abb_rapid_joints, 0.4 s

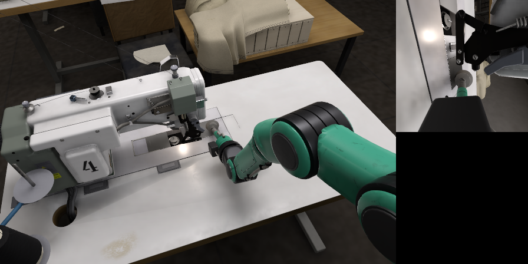R joints 81 73 24 62 11 -45 -95, 127 -694 17, 0 -91 -41, 0 -41 91, 40. Torso joints 738. Camera 319 -98 744, -15 -62 -77, -96 29 -5
MoveAbsJ [81.3,73.2,23.8,61.8,11.4,-45.1,-94.5], vmax, fine, tool0;
g_MoveTo 40.0;
Set_torso [737.8];

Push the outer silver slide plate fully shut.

MoveAbsJ [80.7,72.7,24.0,62.4,12.0,-45.1,-94.8], vmax, fine, tool0;
